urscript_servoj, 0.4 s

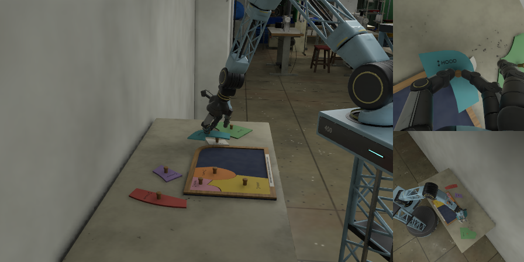R joints 71 45 3 112 23 -4 51, 331 -676 90, 17 -42 -89, -82 -56 11, 11, tips 0 -19 175, 30 95 176, 0 15 178, -30 95 176. Torso joints 580. Camera 941 917 681, -31 -89 -34, -95 32 1
servoj([1.2324, 0.7822, 0.0534, 1.9572, 0.4099, -0.0722, 0.8933])
rq_move(236)
set_thumb([0.000, -0.019, 0.175])
set_index([0.030, 0.095, 0.176])
set_middle([0.000, 0.015, 0.178])
set_ring([-0.030, 0.095, 0.176])
set_torso([0.580])

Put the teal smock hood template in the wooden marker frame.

servoj([1.4390, 0.7852, 0.2898, 2.0954, 0.2128, -0.1626, 0.7668])
rq_move(254)
set_thumb([0.000, -0.006, 0.170])
set_middle([0.000, -0.007, 0.168])
